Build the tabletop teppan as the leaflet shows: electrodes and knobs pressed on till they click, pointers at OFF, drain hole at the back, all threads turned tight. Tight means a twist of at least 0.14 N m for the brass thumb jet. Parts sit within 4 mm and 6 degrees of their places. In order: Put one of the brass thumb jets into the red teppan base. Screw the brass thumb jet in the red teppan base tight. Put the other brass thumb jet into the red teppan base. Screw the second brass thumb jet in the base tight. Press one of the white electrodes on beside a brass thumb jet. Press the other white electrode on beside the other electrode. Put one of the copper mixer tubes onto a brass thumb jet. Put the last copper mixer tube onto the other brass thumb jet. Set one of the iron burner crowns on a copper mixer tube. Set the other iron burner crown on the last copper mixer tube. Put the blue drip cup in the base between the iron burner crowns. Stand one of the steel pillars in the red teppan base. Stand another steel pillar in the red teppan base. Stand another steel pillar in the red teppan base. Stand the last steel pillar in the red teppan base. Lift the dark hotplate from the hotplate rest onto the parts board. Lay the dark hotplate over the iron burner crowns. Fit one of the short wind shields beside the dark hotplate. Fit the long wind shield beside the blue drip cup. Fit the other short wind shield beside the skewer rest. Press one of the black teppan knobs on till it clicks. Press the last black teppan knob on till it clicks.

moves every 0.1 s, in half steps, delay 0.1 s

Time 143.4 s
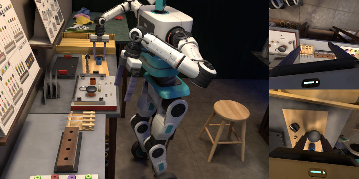C531 R451697687501599483600500508057e505608744 L497651499480598492537500407128e575613480

R499444493500498500500
R502422483
R502422458500496500500
R501438428499492498500
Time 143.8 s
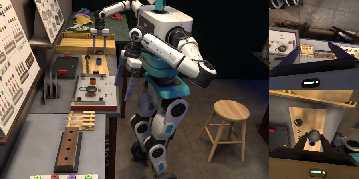C531 R451682682501599483599501510057e505608744 L497651499480598492537500407128e575613480

R500464408499490498500
R501486396500490500500
R503494392500490500500
R500496392497490500500e402504445
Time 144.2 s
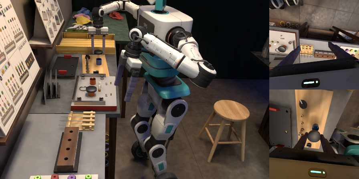C531 R451677660503599484598500518057e485610736 L497651499480598492537500407128e575613480

R500496392497488500500e405498436
R500494392498488501500
R502494393498490501500
R502494393497490500500
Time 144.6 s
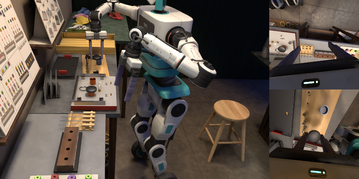C531 R451676636504599484597500526057e465610720 L497651499480598492537500407128e575613480

R503494392497488500500
R503494392500488500500e439496398
R502494393500490500500e449492398
R502496393498490501500e460494399
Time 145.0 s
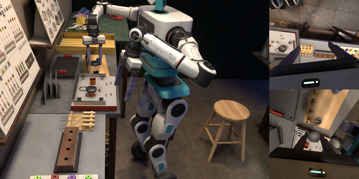C531 R452676612506599485594499534057e451609697 L497651499480598492537500407128e575613480

R502498393498490501500
R500502398498490501500
R501516422497492500500
R501526450497494500500
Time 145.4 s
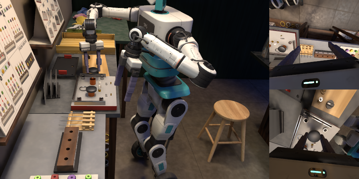C531 R452677590508599485591499541057e446610675 L497651499480598492537500407128e575613480

R498518478
R499506496498500501500
hold
hold
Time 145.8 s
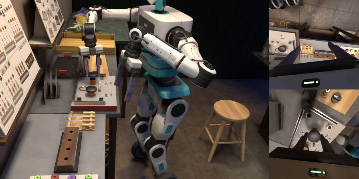C531 R452680587507598484591500542057e446612673 L497651499480598492537500407128e575613480

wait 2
R498504501
R497510500
R497516500
R500518500
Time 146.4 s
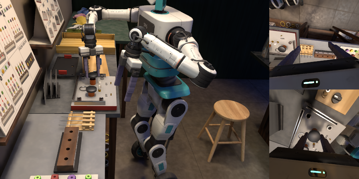C531 R452681587507598484591500542057e446613673 L497651499480598492537500407128e575613480

R501518502
R501514502
R500508500
hold
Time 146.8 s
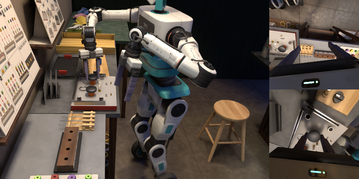C531 R452685588507598484591500542057e446615673 L497651499480598492537500407128e575613480

hold
R500500500500500500511
hold
hold
hold
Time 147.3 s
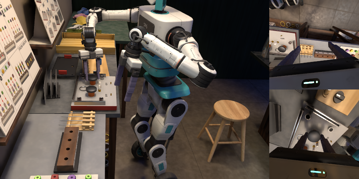C531 R452685588507599484591500542068e446615673 L497651499480598492537500407128e575613480

R500496500
R500472500
R501446504e498468501
R500438526499502498500e501464530
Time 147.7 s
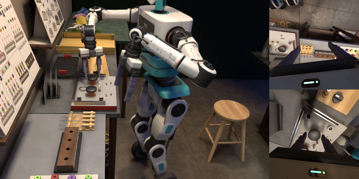C531 R452679588507598484591500542068e446611673 L497651499480598492537500407128e575613480

R500442551496504498480
R497462577493504498500
R497488592493504498500
R498502597493504495500
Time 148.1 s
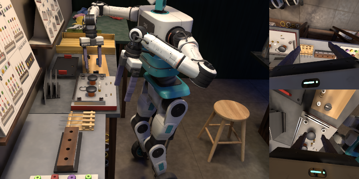C531 R451671603507597479592501539068e449609692 L497651499480598492537500407128e575613480

R499508598493506495500
R498510597495506497500
R498512597495504497500
R498514597493504498500
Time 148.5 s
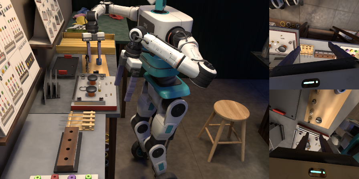C531 R451673625509596473594501535048e462611716 L497651499480598492537500407128e575613480

R499514598493506498500
R498512599493506495500
R496512598493506495500
R497514595493506498500
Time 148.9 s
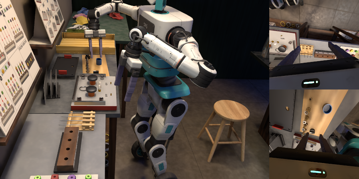C531 R451676647510594467595500531048e481611734 L497651499480598492537500407128e575613480

R498514597493504498500
R498518597493504498500
R499522591495506497500e568490527
R500528567495504497500e545498518
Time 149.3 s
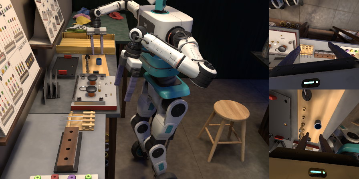C531 R450680668511591461596500527048e500608743 L497651499480598492537500407128e575613480

R501530540496502498500
R501520517
hold
R500500500
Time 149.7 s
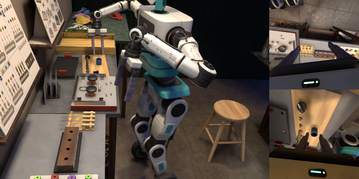C531 R451684673511590459597500526048e503608744 L497651499480598492537500407128e575613480

hold
R500502500
R502514493
R503528488
R503532485500502500500
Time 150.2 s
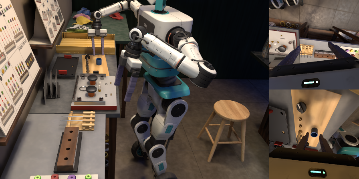C531 R451686672511591459597500526048e502608743 L497651499480598492537500407128e575613480

R503532485
R504530486
R503526488
R502516493
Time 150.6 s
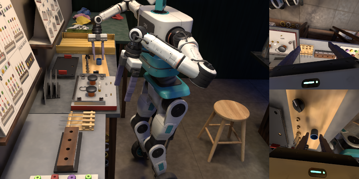C531 R452693669511591459597500525048e499608742 L497651499480598492537500407128e575613480

hold
hold
R500498500501500502460
R500500500501500502460
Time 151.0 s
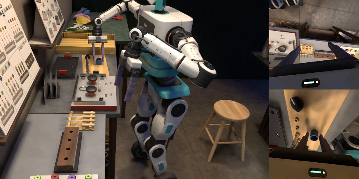C531 R452694669511591459597500525048e499608742 L497651499480598492537500407128e575613480

R500500500500500500460
hold
hold
R500500500500500500490
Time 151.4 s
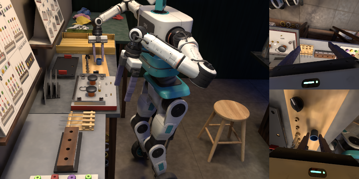C531 R452694669510591460597500525037e499608742 L497651499480598492537500407128e575613480

R500500500500500500490
R500500500500500500490
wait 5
R500488500
R499470498
R500448490500502500500
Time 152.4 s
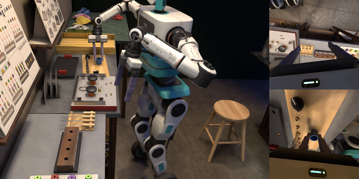C531 R452690668510591460597500525037e499608743 L497651499480598492537500407128e575613480

R500432477500506500500
R495430453500514500500
R491440428499522498500
R490458411499526498500
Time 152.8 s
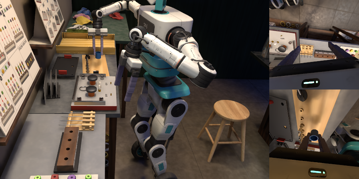C531 R451677659506591459599500515037e497608742 L497651499480598492537500407128e575613480

R489472404499528498500
R488480399500530500500
R488486399498532501500e418506453
R488490399497532500500e419504444
